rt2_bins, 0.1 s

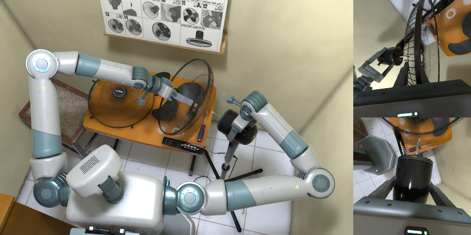R 411 -429 988, 5 8 -100, 80 -60 -1, 108. L 500 -205 1050, 3 -72 -69, 64 55 -54, 24. Base. Camera -163 -246 2259, 43 6 -90, 8 -100 -3

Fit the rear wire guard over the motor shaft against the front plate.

0 128 128 128 128 128 128 57 129 128 128 128 128 128 254 128 128 128
